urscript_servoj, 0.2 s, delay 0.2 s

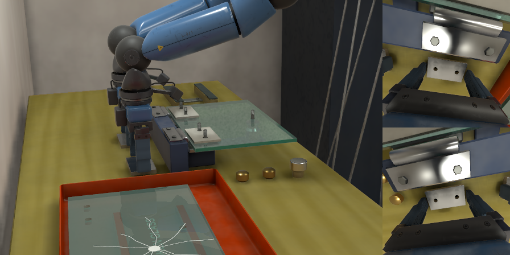R joints -14 35 37 0 -73 14, 597 -89 21, 0 0 -100, 0 100 0, 94. L joints -14 36 37 0 -73 14, 598 90 21, 0 0 -100, 0 100 0, 94. Torso joints 845. Base. Camera 747 1277 454, -21 -93 -30, -97 23 -3
servoj([-0.2393, 0.6162, 0.6528, 0.0004, -1.2677, 0.2390]) # right
rq_move(1) # right
servoj([-0.2393, 0.6233, 0.6411, -0.0019, -1.2662, 0.2403]) # left
rq_move(1) # left
set_torso([0.845])
set_base([0.000, 0.000, 0.0000])

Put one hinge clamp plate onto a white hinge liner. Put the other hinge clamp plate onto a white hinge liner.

servoj([-0.2390, 0.6403, 0.5813, 0.0005, -1.2206, 0.2386]) # right
rq_move(49) # right
servoj([-0.2401, 0.6496, 0.5641, -0.0019, -1.2159, 0.2412]) # left
rq_move(50) # left
set_base([0.000, 0.000, -0.0001])
